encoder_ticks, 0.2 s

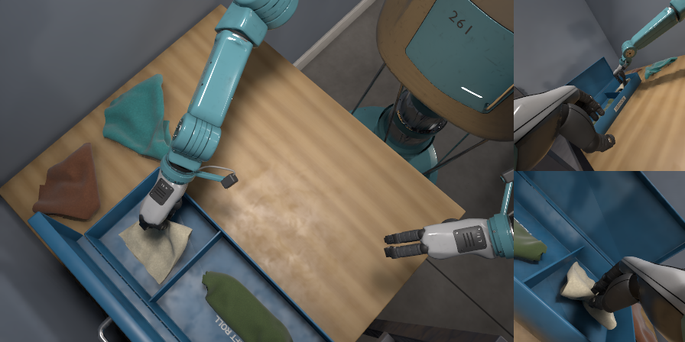R joints 61 21 -60 51 31 -40 35, 694 -221 915, 18 0 -98, 98 3 18, 1, tips 13 36 125, 22 51 126, 4 53 126. L joints 64 64 -80 132 30 -38 60, 430 132 1042, 20 -32 -93, -81 47 -34, 40, tips 15 -19 124, 22 -74 125, 4 -75 125. Torso joints 389. Base. Camera 682 18 1773, -22 -20 -96, -69 72 1
2738,2290,1365,2624,2395,1597,2452,1,13,36,125,22,51,126,4,53,126,2775,2781,1140,3551,2387,1611,2725,40,15,-19,124,22,-74,125,4,-75,125,389,0,0,2048

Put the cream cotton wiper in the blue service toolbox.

2760,2276,1362,2594,2447,1564,2405,6,16,37,124,21,58,125,4,57,125,2775,2781,1140,3551,2387,1612,2725,41,16,-20,124,21,-74,125,4,-75,125,389,0,0,2048
